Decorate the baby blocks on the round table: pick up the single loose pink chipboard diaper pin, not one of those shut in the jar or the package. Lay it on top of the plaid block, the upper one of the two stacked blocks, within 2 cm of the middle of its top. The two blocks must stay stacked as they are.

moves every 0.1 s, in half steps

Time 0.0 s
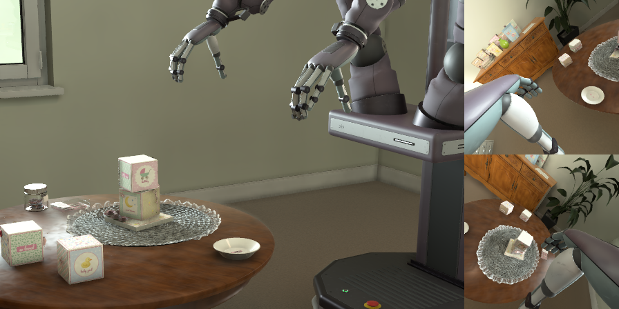C512 R480556759500600500414500449114t515476637i521609641m504609641r487610636l472611618e572460820 L548560642500600500586500551114t515524637i521391641m504391641r487390636l472389618e644464696

R502498501 L502498501
Lm500502500
Li498500500m500520499r500512501l500503502
Li496500500m500552482r501549491l498528508
Li495500500m502564459r502570464l501567494
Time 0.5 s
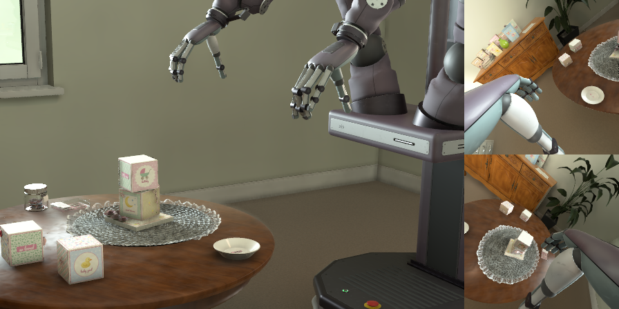C512 R480556759500600500414500449114t515476637i521609641m504609641r487610636l472611618e572460820 L548560642500600500586500551111t515524637i520391641m504406640r488399637l472392620e644464696

Li496500500m503547445r503557438l505574459
Lr502526453l506542441
Lr502505475l504510458
Lm500500495r501500491l502499484
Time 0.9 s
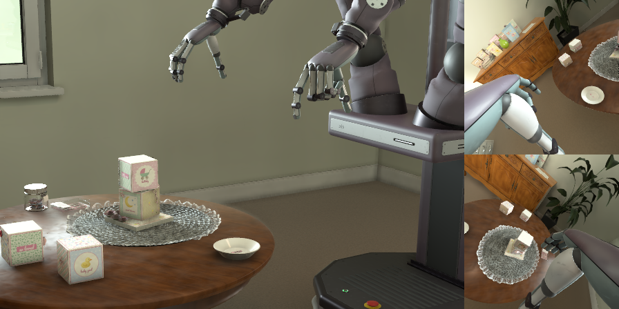C512 R480556759500600500414500449114t515476637i521609641m504609641r487610636l472611618e572460820 L548560642500600500586500551082t515525637i515391641m507465582r491468575l477469569e644464696

Lt500499500i500501500m500500498l501499493
L492506504497504500500t500489502i500512500
L479516511492512501500t500486502i500512500l500499498
L470524515489516501500t500485502i500512500
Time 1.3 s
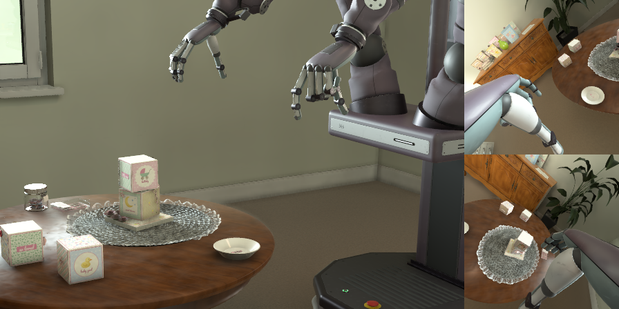C512 R480556759500600500414500449114t515476637i521609641m504609641r487610636l472611618e572460820 L547562643500600498587501548068t515516639i515401641m507465580r491468570l478469563e643464695

L472524516490516503500i500512500
L479518511492512501500i500512499
L481516511493510502500i500512493
L481514508492510501500t500496497i500512485
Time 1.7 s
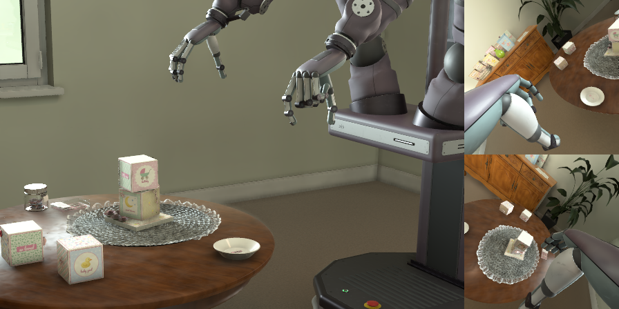C512 R480556759500600500414500449114t515476637i521609641m504609641r487610636l472611618e572460820 L542566645499600493591504541050t515506640i515417638m507465580r491468570l478469563e639465695

L481512505490510503500t500492495i500512484e479502501
L481514508492512504500t500489489i500511491e484506495
L482522514493514502500t500489485i501511497e497514475
L482528519493516499500t499489487i501512500
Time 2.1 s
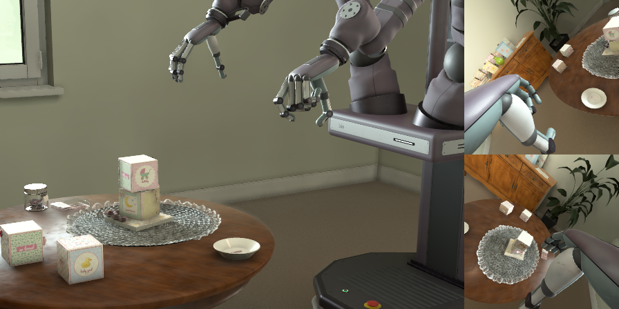C512 R480556759500600500414500449114t515476637i521609641m504609641r487610636l472611618e572460820 L538569646497599488594507534030t516494629i515433623m507465580r491468570l478469563e636466695

L480528515492516501500t499489493i501512500
L477522513490516503500t500488498i500505500
L477520510490516503500t501488499i500505499
L466532517488522503500
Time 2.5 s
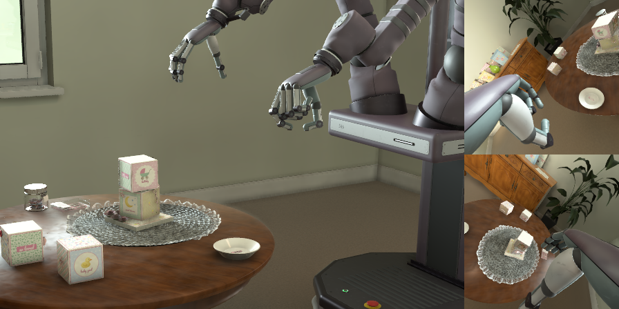C512 R480556759500600500414500449114t515476637i521609641m504609641r487610636l472611618e572460821 L535574648495598482597509524009t515479622i516442623m507465580r491468570l478469563e638471685

L457550522482530504500t501494500
L449564526478536506500t500502500i500502499
L446568526475538506500t500498498i501508496m500500498r500499498l500499498e491598404
L446570526475538506500t500498499i500501500m500499500r500499500l500500499e489610407
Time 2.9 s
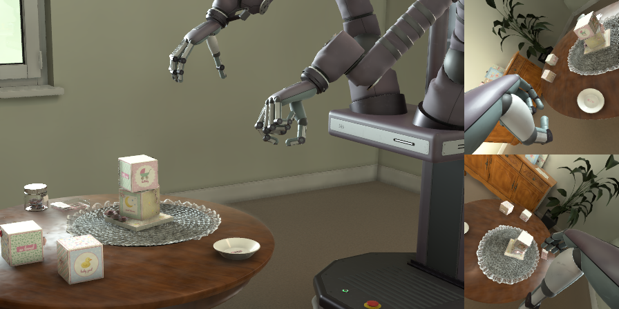C512 R480556759500600500414500449114t515476637i521609641m504609641r487610636l472611618e572460821 L527582651490596474599512507005t516475622i517445622m507465580r491468570l478468563e636483671

L449572526475538506500t501496500r500500501l500500501e488620412
L451574523475538506500t501498500i500501500m500500501r500501500l500500501e488626422
L453576524475540506500t501491497i502510495m500500497r500500497l500499498e486630430
L454578523473540505500t500499501i500499501m500500501r500501500l500501500e486636440
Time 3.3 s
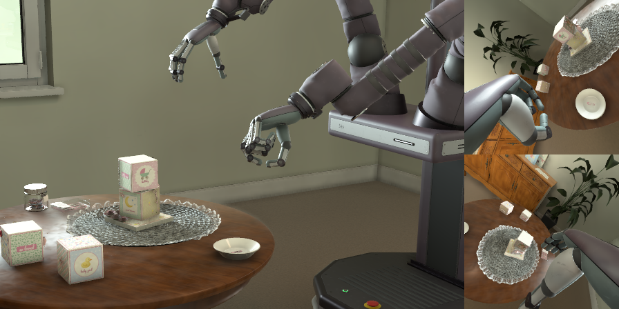C512 R480556759500600500414500449114t515476637i521609641m504609641r487610636l472611618e572460821 L517595655480591463597514481000t517471621i517448622m507465579r491468570l478468563e633504657

L457580522473540505500r500500501l500501501e490646449
L461582520473538505500e495660458
L464584517475538506500e502666468
Re497502500 L466582517475538506500e505662481
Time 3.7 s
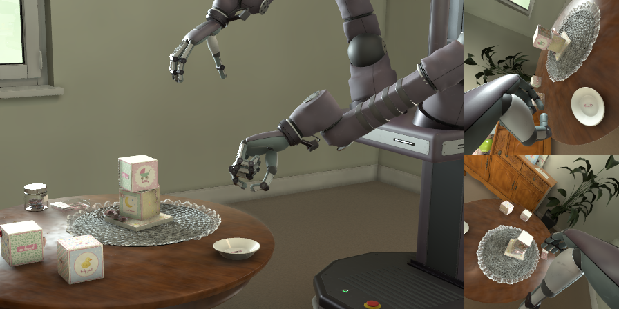C512 R480556759500600500414500449114t515476637i521609641m504609641r487610636l472611618e572460821 L508611659466582455588511454000t516470622i517446623m507465580r491468570l478469563e632531649

L472580516475540506500e505644494
L477572513473540505500e506624502
L484566510473538505500e502596507
L489558507478532503500e501574508
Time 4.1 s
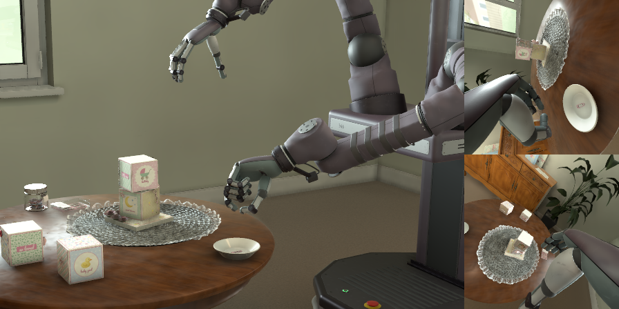C512 R480556759500600500414500449114t515476637i521609641m504609641r487610636l472611618e572460821 L503623661454575453576506435000t516470622i517446623m507465580r491468570l478469563e632553649

L493548505483526502500e501556508
L496538505490518503500
L499530502
L500518503
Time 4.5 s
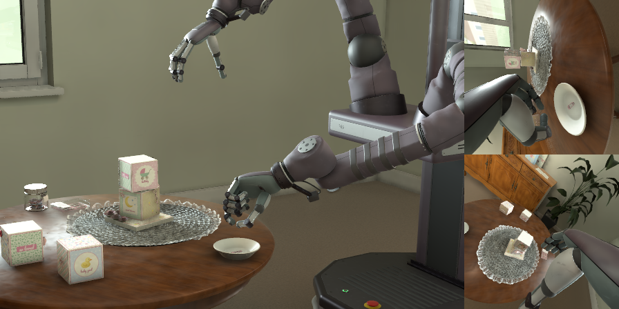C512 R480556759500600500414500449114t515476637i521609641m504609641r487610636l472611618e572460821 L502632662445570454565501424000t516470622i517446623m507465580r491468570l478469563e633562650

hold
hold
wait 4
L502496501
hold
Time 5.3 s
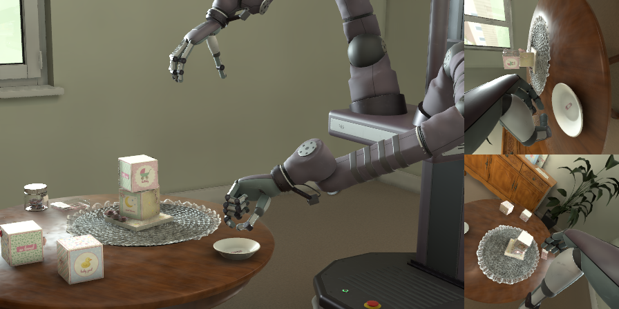C512 R480556759500600500414500449114t515476637i521609641m504609641r487610636l472611618e572460821 L502633662445570454565501424000t516470622i517446623m507465580r491468570l478469563e633563651

hold
hold
L500518503498500499500e499526507
L500536503e502552514
L500552503e505568519
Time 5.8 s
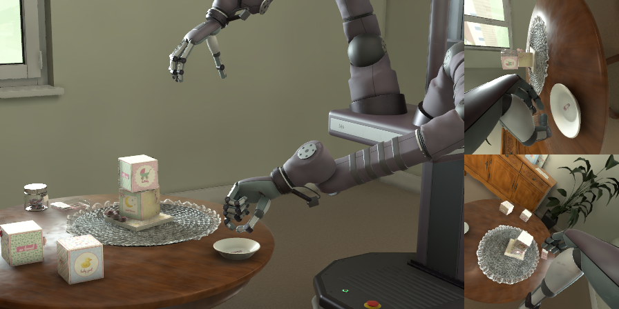C512 R480556759500600500414500449114t515476637i521609641m504609641r487610636l472611618e572460821 L501636662445570453565500424000t516470622i517446623m507465580r491468570l478469563e633566651

L502554501e506568522
L502548501e506560522
L502540501e504552521
L502530501e505542517
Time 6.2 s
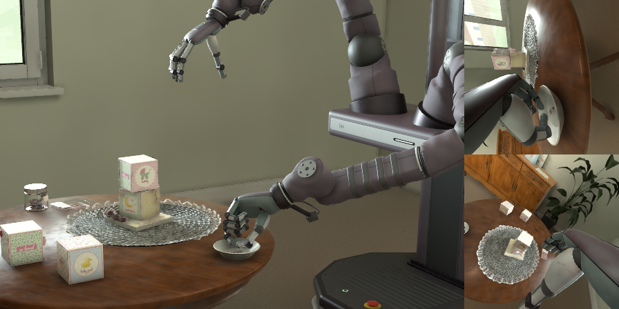C512 R480556759500600500414500449114t515476637i521609641m504609641r487610636l472611618e572460821 L502645662445570453565500424000t516470622i517446623m507465580r491468570l478469563e634577655

L501520498
L502510501
L502504501
hold
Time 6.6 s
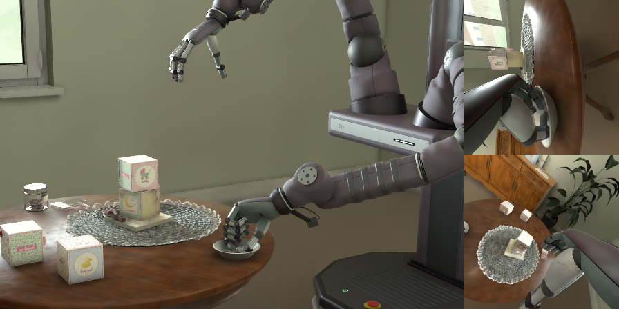C512 R480556759500600500414500449114t515476637i521609641m504609641r487610636l472611618e572460821 L502647662445569453565500424000t516470622i517446623m507465580r491468570l478469563e635581656

hold
Lt501501500
hold
Lt502499500i500501500
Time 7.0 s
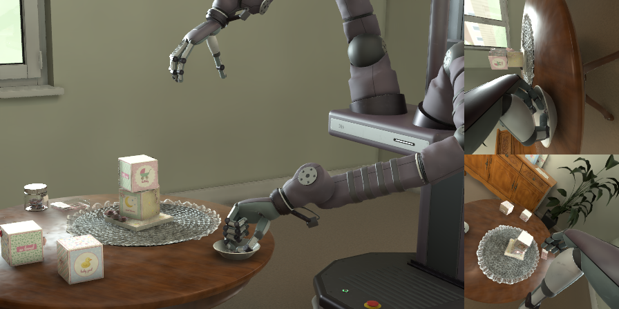C512 R480556759500600500414500449114t515476637i521609641m504609641r487610636l472611618e572460821 L502647662445569453565500424000t516470622i517446623m507465580r491468570l478469563e635581656

Lt501495500i500505500
hold
Li501505500
Lt500503500i500501500
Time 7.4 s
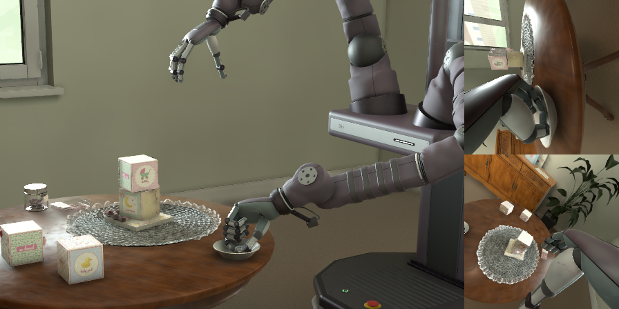C512 R480556759500600500414500449114t515476637i521609641m504609641r487610636l472611618e572460821 L502647662445569453565500424000t516467622i517449624m507465580r491468570l478469563e635581656

Lt501501499i501502498m500500498r500500499l500499498
Lt501500499i501503498m500500496r500499497l500499497
Lr500500496
Li500502500m500500496r500499497l500499497
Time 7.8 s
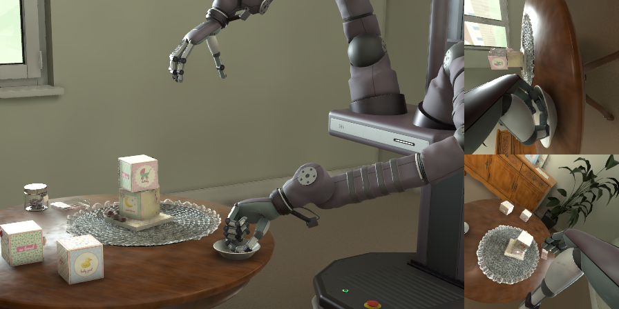C512 R480556759500600500414500449114t515476637i521609641m504609641r487610636l472611618e572460821 L501647662445569453565500424000t517468621i518450622m507465577r491467567l478468560e635581656

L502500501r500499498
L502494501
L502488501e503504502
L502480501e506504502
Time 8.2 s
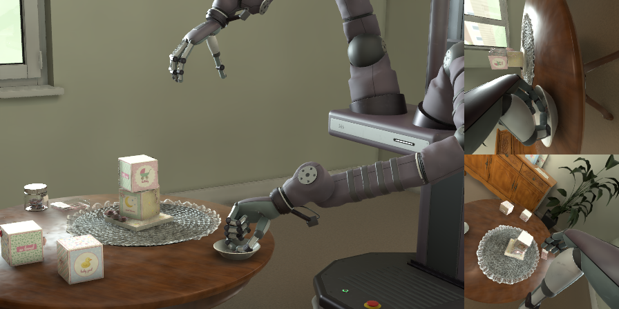C512 R480556759500600500414500449114t515476637i521609641m504609641r487610636l472611618e572460821 L502646662446570453565500424000t517468621i517451623m507465574r491466565l478467558e635581656

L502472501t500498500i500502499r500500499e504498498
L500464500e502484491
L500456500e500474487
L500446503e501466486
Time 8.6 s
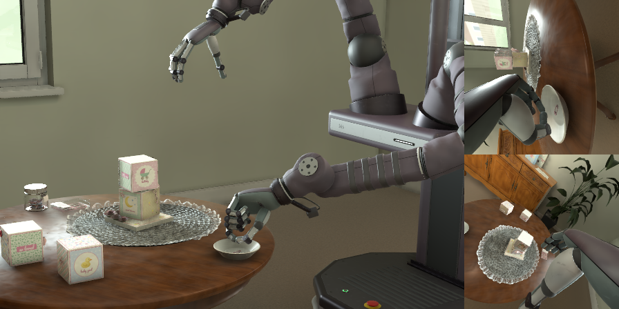C512 R480556759500600500414500449114t515476637i521609641m504609641r487610636l472611618e572460821 L502640662445570453565500424000t517467621i518452622m507465574r491466564l478467558e636579655

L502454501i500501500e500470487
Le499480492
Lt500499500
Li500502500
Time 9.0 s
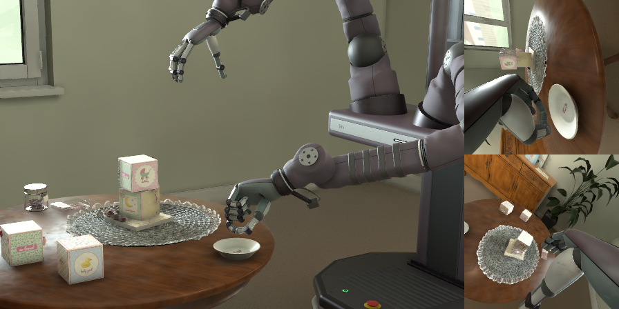C512 R480556759500600500414500449114t515476637i521609641m504609641r487610636l472611618e572460821 L502636662446570453565500424000t517466621i518452623m507465574r491466564l478467558e636575654

Li500502499
hold
L500498500500496500500i500500499r500500501
L501496498500494500500t500501500i500497500m499500503r500501503l500501502
L501496498501488498500t499503500i499494500r500501505l500501504
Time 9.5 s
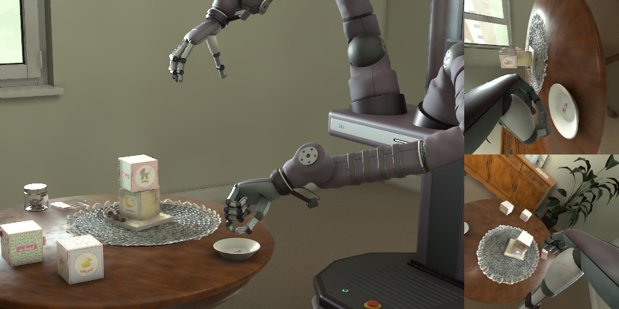C512 R480556759500600500414500449114t515476637i521609641m504609641r487610636l472611618e572460821 L502636662447570452567500426000t517467621i518451622m507465576r491467566l478468559e636576654

L501496498501484498500t499504500i499494500r500501505l500501504
L500496500501480498500t500503500m500500503
L500496500501480498500
L500494500503482500500m500500503
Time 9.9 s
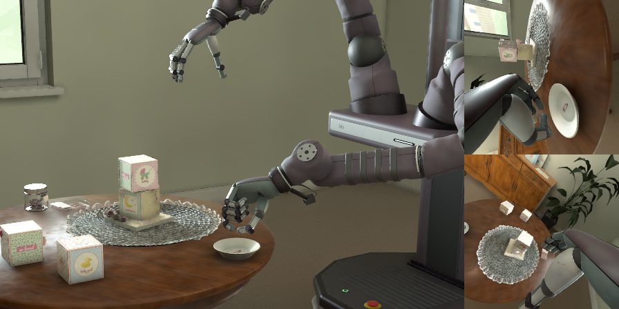C512 R480556759500600500414500449114t515476637i521609641m504609641r487610636l472611618e572460821 L502635661453571448574500432000t517470621i517446622m507465579r491468570l478468562e636581656

L503494500503486500500
L503496500501490498500
hold
hold
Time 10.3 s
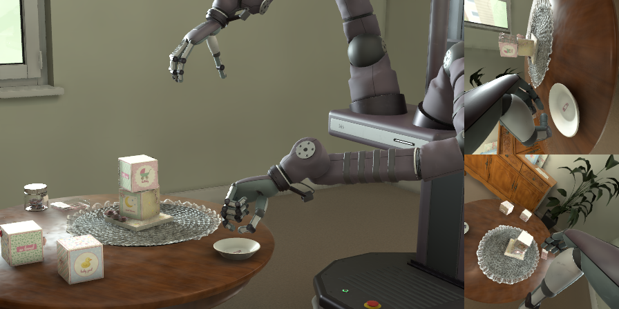C512 R480556759500600500414500449114t515476637i521609641m504609641r487610636l472611618e572460821 L502635661457572445578500438000t517470621i517445623m507465580r491468570l478468562e636584658

hold
L500514500
L499530502
L499544502
